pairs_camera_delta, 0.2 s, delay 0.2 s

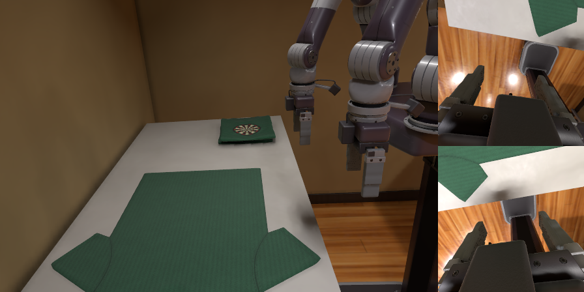R 243 -36 978, 8 91 40, 4 -41 91, 94. L 279 60 651, 9 91 40, 7 -41 91, 91. Base. Camera 657, -8 -91 -40

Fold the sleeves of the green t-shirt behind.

R: position x=-12 y=+11 z=+40 rotation rx=-0.6 ry=-8.9 rz=-3.6 grip=-10 | L: position x=-6 y=+22 z=+26 rotation rx=+0.9 ry=+9.3 rz=+3.9 grip=-7 | base forward=+0 left=+0 turn_left=+0.0
